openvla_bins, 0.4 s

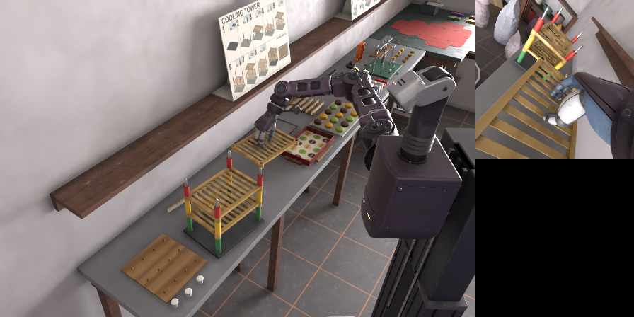R 105 -63 1559, -2 79 61, -73 41 -54, 35, tips 11 16 104, 19 63 105, 5 65 105, -8 36 48, -18 35 43. Base. Camera 1090, 1 -79 -61

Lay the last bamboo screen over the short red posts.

103 108 69 127 125 126 64 128 128 128 128 128 128 128 128 128 128 128 128 128 128 128 128 128 128
